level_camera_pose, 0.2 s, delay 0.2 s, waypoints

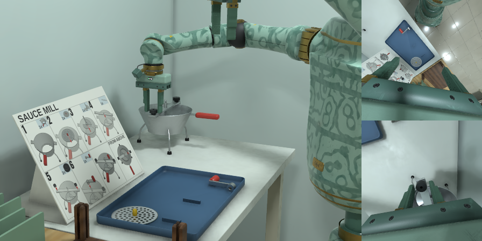R -86 451 1899, 0 100 0, -92 0 39, 38. L 105 141 1405, 0 100 0, 23 0 -97, 110. Base. Camera 612, 0 25 97, 100 -1 0
R478613725500600500408500539038 L526535601500600500523500403110 B500500500

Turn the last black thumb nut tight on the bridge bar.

R478613725500600499400500502038
